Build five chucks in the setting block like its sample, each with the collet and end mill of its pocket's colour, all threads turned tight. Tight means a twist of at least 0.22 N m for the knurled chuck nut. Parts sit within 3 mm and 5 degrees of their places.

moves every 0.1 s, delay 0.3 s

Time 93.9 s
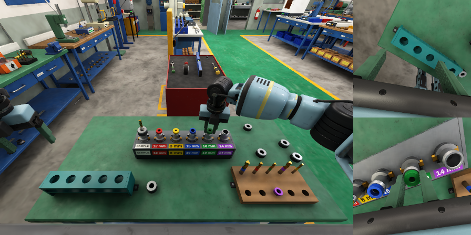C542 R537617356500600500599500483027e595558305 L391590315500600500594500534090e356549248 E500542

hold
hold
R500500500
R500499500
R501497499
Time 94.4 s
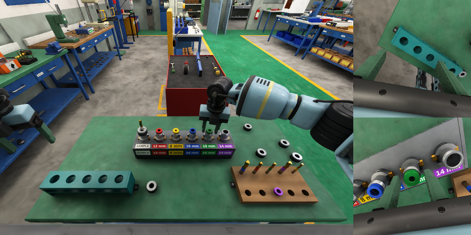C542 R537617356500600500599500483044e595558305 L391590315500600500594500534090e356549248 E500542

R502488498
R504481494
R512481485
R521487474499500500506
R529494465
R535500458
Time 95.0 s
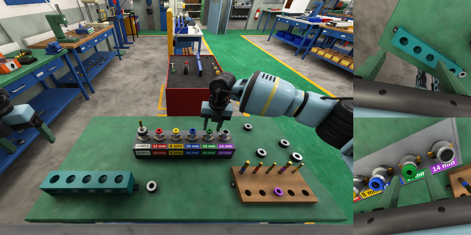C542 R539612353500600501599500483044e597556304 L391590315500600500594500534090e356549248 E500542

R538506455
R538510456e541500463
R539514458e539500460
R539516459
R539520460
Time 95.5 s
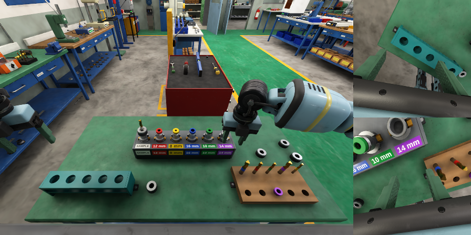C542 R556611333500600501599500483050e618555291 L391590315500600500594500534090e356549248 E500542

R540521463
R541525466
R540528470
R538530477
R534530484
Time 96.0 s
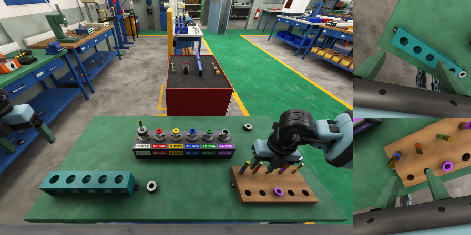C542 R578621311501600500599499483050e637556267 L391590315500600500594500534090e356549248 E500542

R526525490
R517517495
R508509499
hold
R500500500
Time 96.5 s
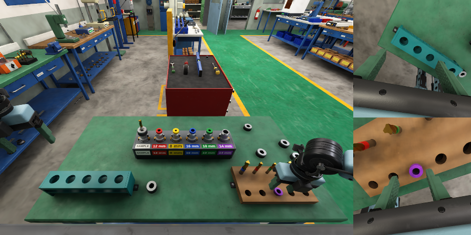C542 R596636301501600500599499483050e644556248 L391590315500600500594500534090e356549248 E500542

hold
R500501500
R500506500500500501500
R499511499
R499512499
R500509500500500500469
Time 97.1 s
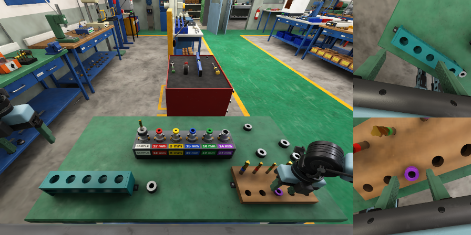C542 R597638301501600500599499483050e644556247 L391590315500600500594500534090e356549248 E500542

R500505501
hold
hold
hold
hold
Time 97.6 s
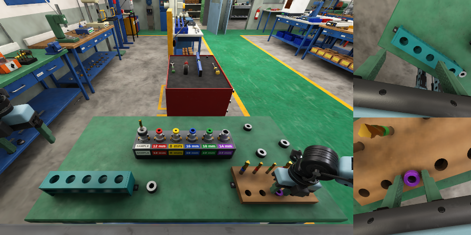C542 R597642301500600500599500483028e644557248 L391590315500600500594500534090e356549248 E500542

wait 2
R500499499
hold
R500496500
R500485500
R499473501
R496462505
R492455511
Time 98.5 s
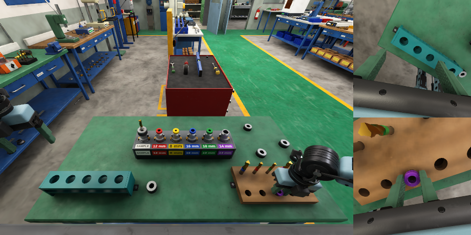C542 R597642301500600500599500483027e644557247 L391590315500600500594500534090e356549248 E500542

R484457523
R475462534e490495538
R470468541
R468473544
R466479545
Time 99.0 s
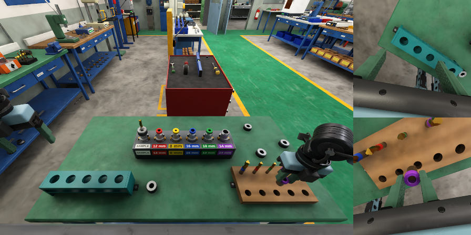C542 R593622306500600500599500483027e644554250 L391590315500600500594500534090e356549248 E500542

R465482547
R465487548
R465491549501500499500
R466495546e461496540
R468498542e462496533
